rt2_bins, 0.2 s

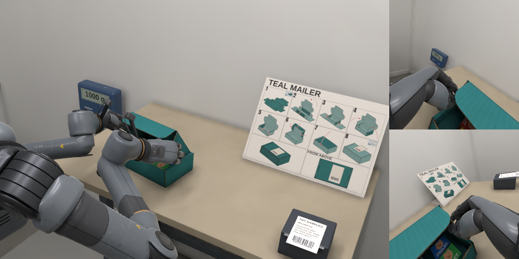R 627 -122 121, 74 35 -57, 43 -90 1, 3, tips 17 41 123, 25 63 126, 6 57 123, -13 53 121. L 646 77 128, 72 -40 -57, -49 -87 0, 0, tips 16 -39 124, 24 -57 125, 6 -54 124, -13 -47 120. Base. Camera -269 -788 801, 74 48 -48, 57 -82 5

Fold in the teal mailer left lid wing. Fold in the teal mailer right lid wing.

0 131 126 128 128 127 125 239 128 126 128 128 130 128 128 130 128 128 130 128 128 128 128 128 128 128 255 128 128 128 128 128 128 128 128 128 128 128 128 128 128 128
